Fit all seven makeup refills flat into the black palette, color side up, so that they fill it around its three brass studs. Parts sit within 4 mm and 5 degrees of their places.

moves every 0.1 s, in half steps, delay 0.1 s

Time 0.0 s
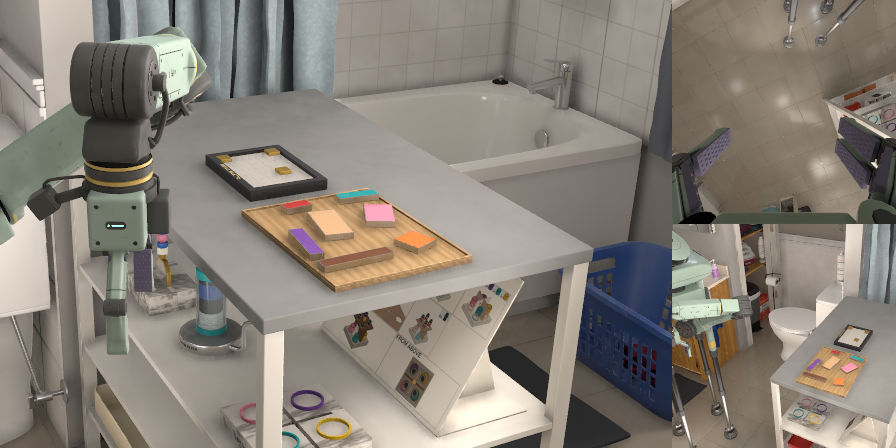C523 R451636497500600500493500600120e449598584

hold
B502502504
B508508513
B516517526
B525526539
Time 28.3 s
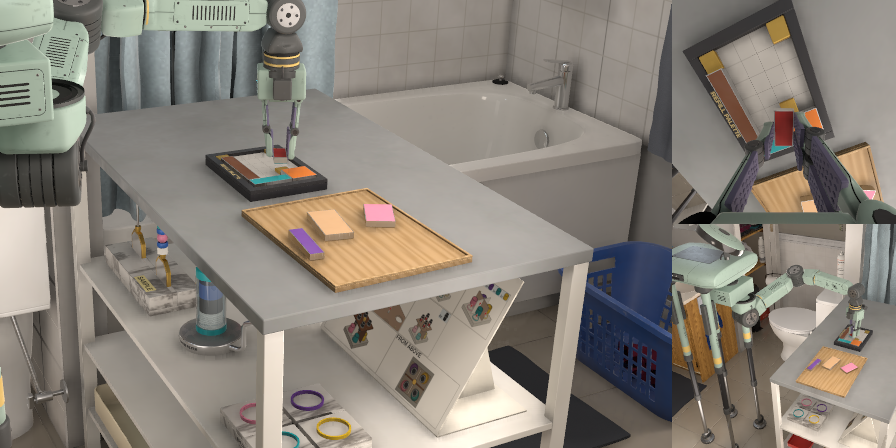C523 R479670733500600499598500521024e398607692

R486508558502450499500
R489510541502464501500
R495512520502480501500
R500514506
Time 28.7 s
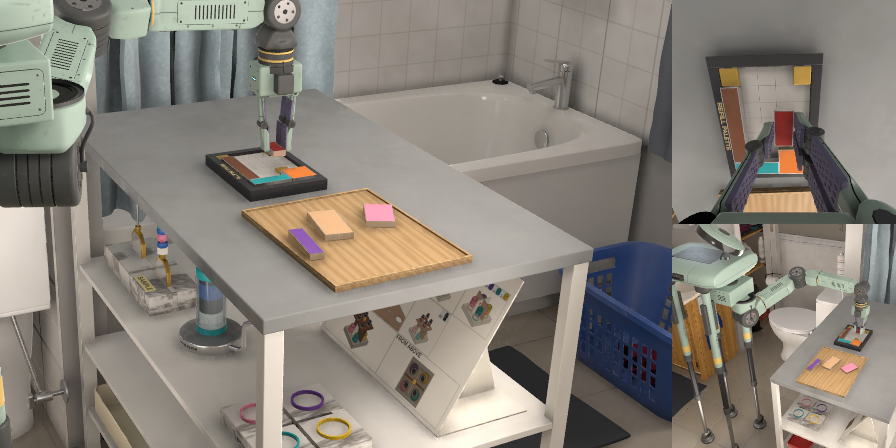C523 R477672742500600500588500547024e401609692

hold
hold
hold
R500510500498500499500
R501520498
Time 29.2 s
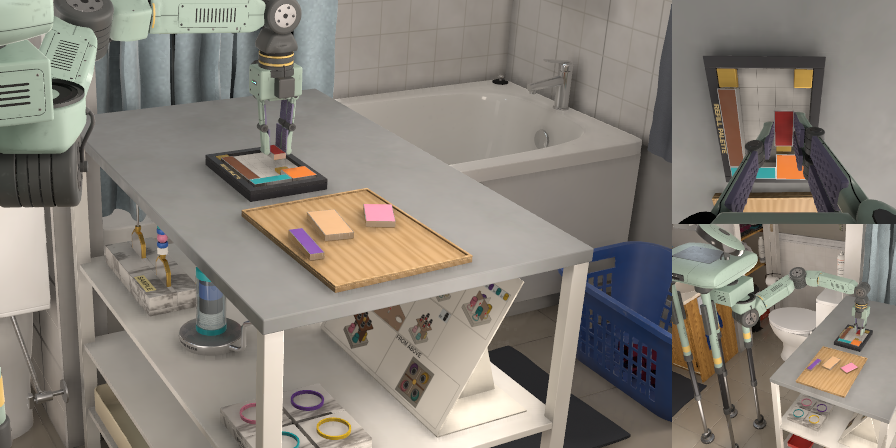C523 R477673742500600500588500548024e401610693

R499522498
R500516500500502500500
R500510500
R501508498
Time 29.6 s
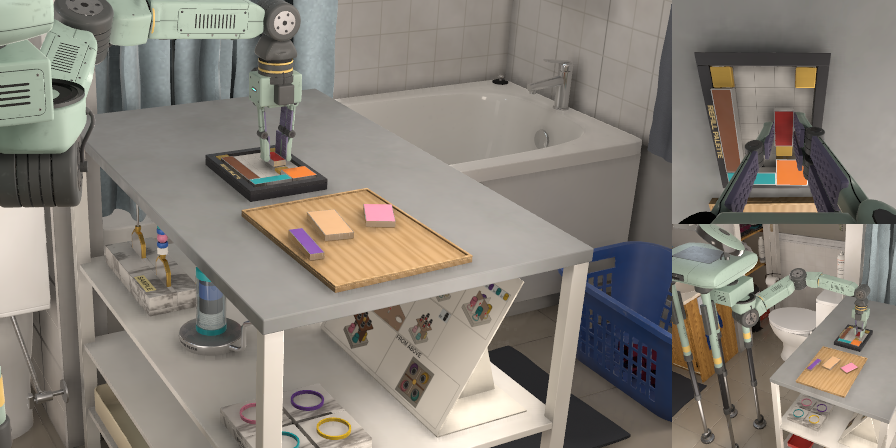C523 R477677742500600499588500547024e401611693

R501506498
R500506500
hold
R500502500
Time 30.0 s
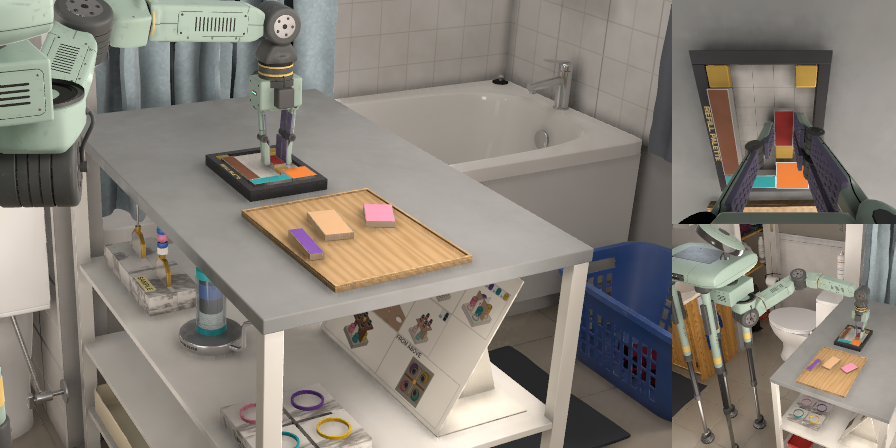C523 R477678741500600499588500547024e401612693

hold
hold
R500502500500500500510
R500502500500500500507
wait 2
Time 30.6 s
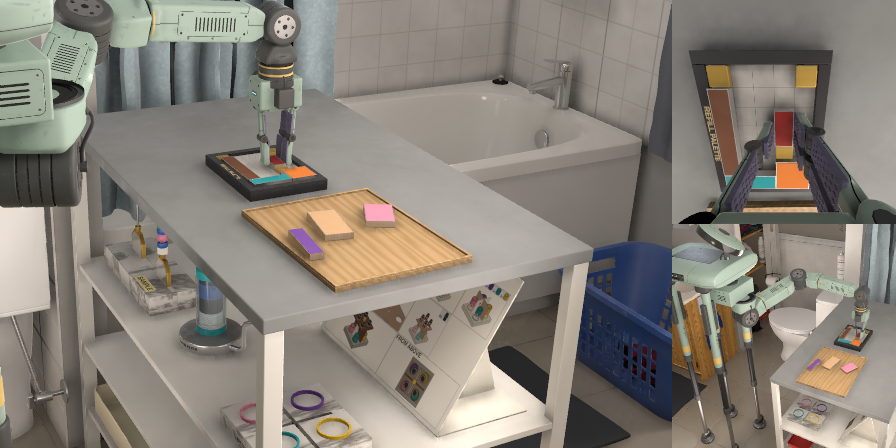C523 R477678741500600500588500547030e401612693

R500488500
R500470500
R502462487500500500505
R508470462
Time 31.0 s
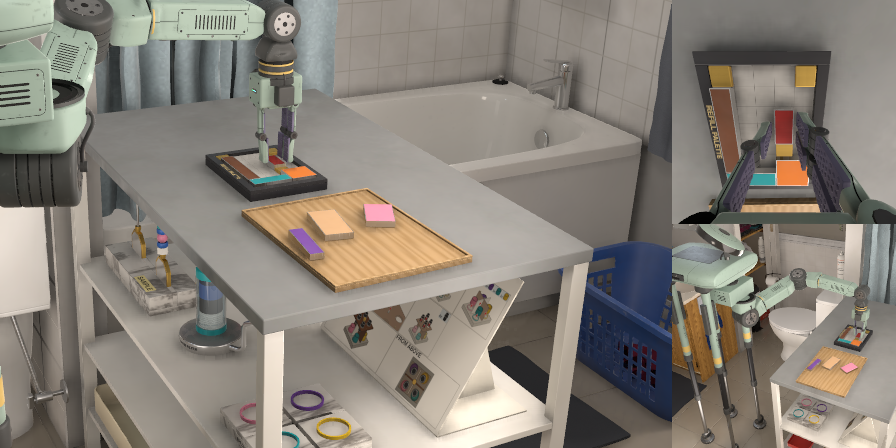C523 R477675741500600499588500547031e401609693

R513482432500502500500e479480492
R516488406500504500500e470496496
R518490391500506500500e470504498
R519492388498506501500e478518504
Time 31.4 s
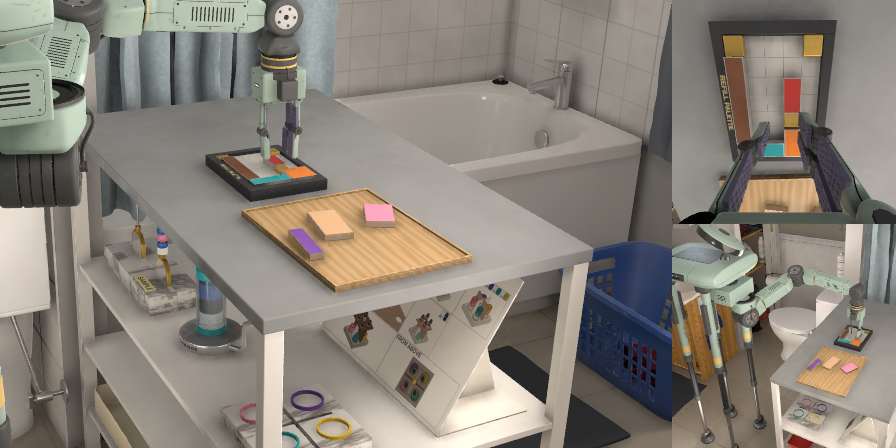C523 R480671726500600500589500546036e395607692

R521494388498504501500e490510503
R519496388498504501500e496498499
R519496386500504500500e503490497
R521498386498506501500e510512505
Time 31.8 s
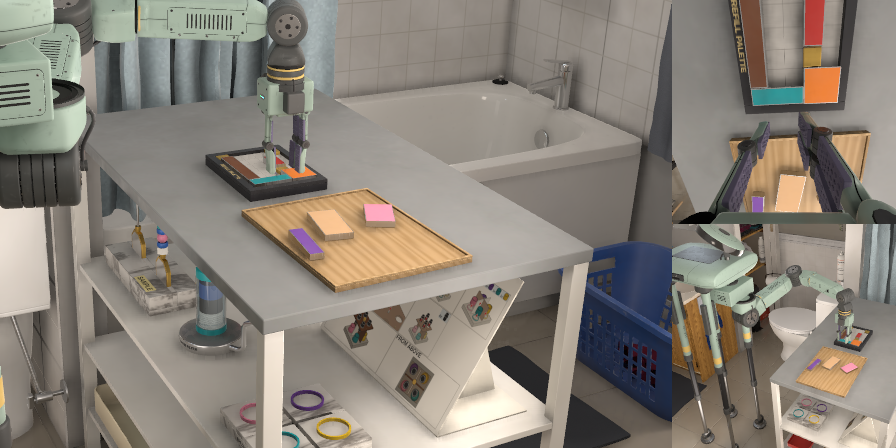C523 R483670703500600500591500542036e394607692

R521500388498506501500e519516507
R521504386e526506505
R520502390500504500500e531492499
R518504397498504501500
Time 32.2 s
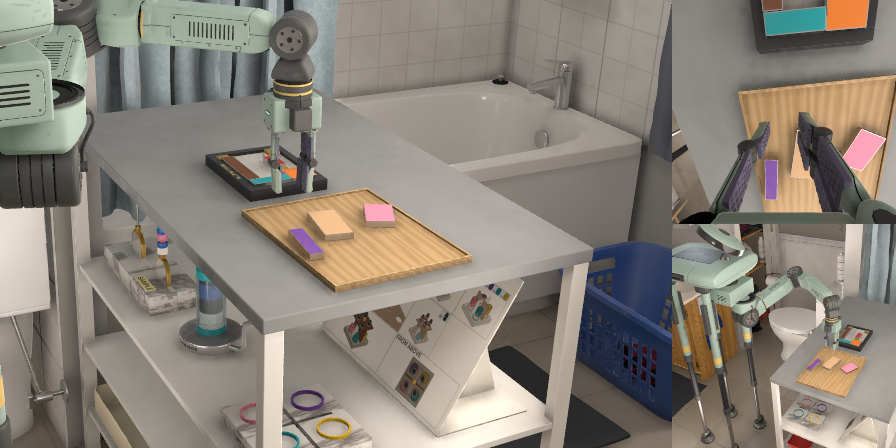C523 R487670680500600500592500540036e399608692

R516506412498504501500
R511508432
R509510458500502500500
R503514482
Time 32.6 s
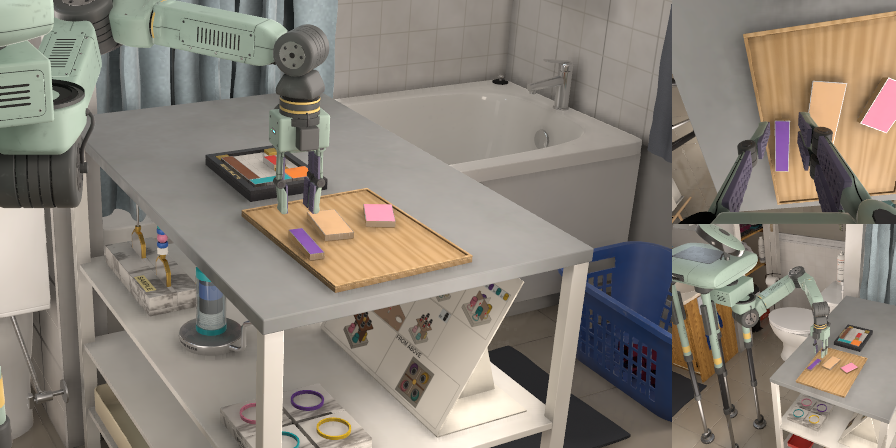C523 R490671663500600501593500538036e405606692

R501514498
R500508500498500499500
hold
hold
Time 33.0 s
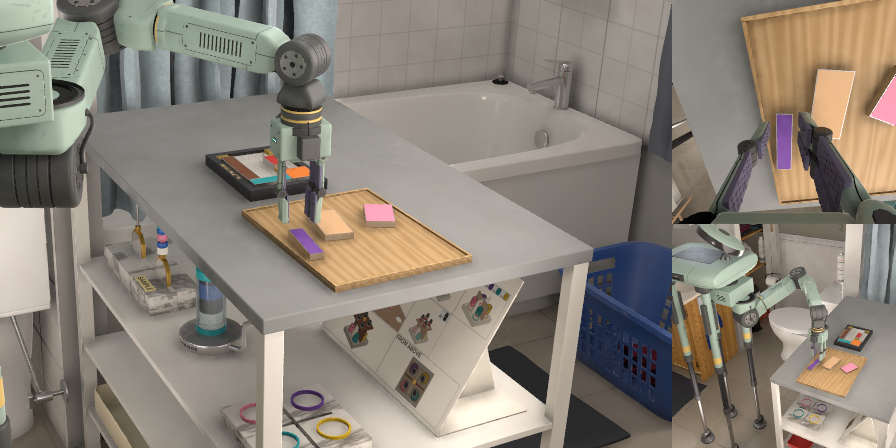C523 R490673662500600500593500537036e405607692

hold
R501518502
R501534502
R500536500
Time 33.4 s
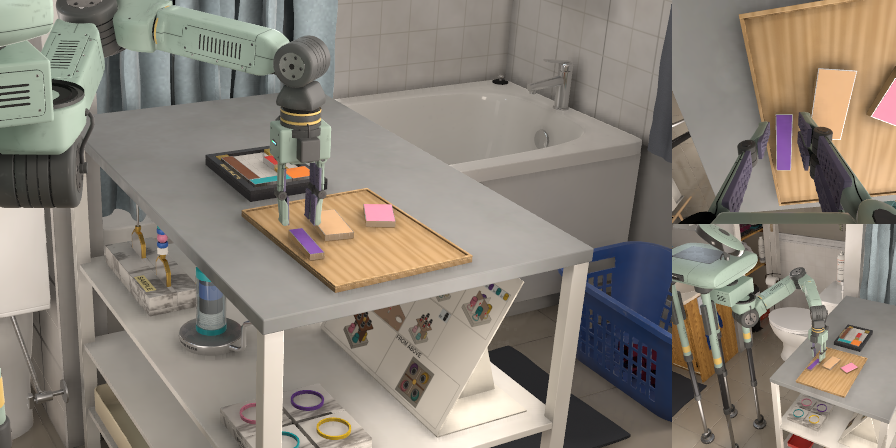C523 R490676662500600500593500537036e405609692

R500524500
hold
hold
hold
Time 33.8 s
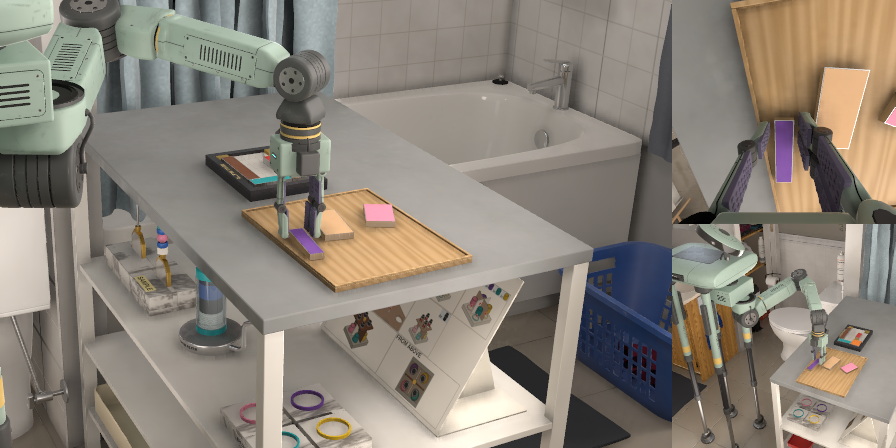C523 R490680662500600500593500537036e405610693

R500500500501500502484
hold
hold
hold
hold
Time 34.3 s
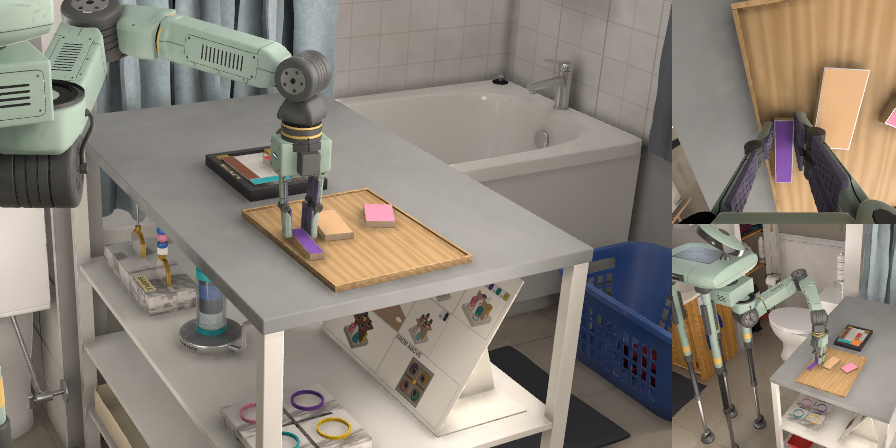C523 R490680662499600500593501537024e406610693

hold
R500500500499500498495
hold
R500490500
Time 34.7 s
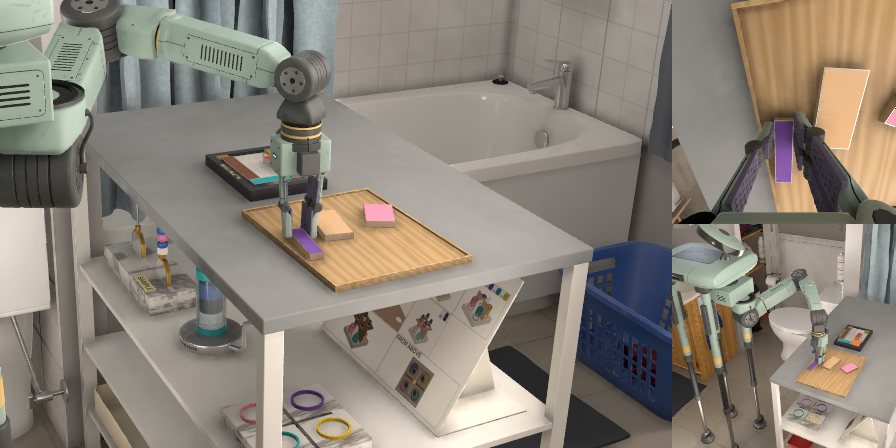C523 R490680662500600500593500537024e405610693

R500470500
R498462515
R493470540
R489480570501498502500
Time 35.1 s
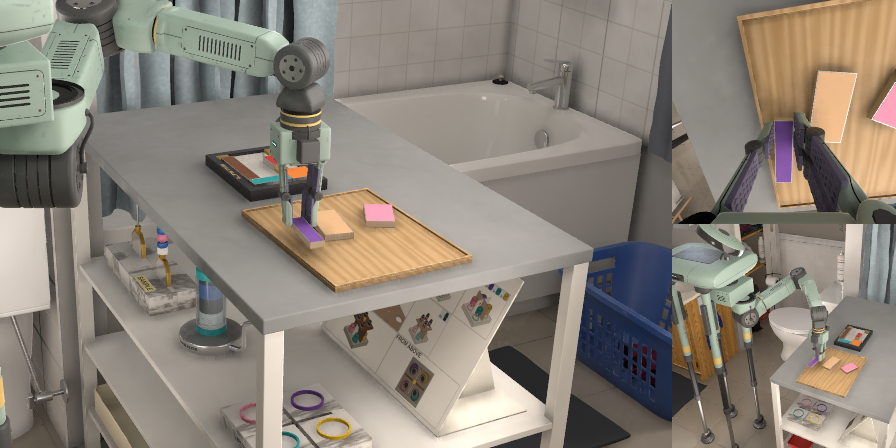C523 R490674666500600500593500537024e403608692

R488486593500496500500
R484488609500496500500e468514503
R483490611502496499500e472516504
R483492611502496499500
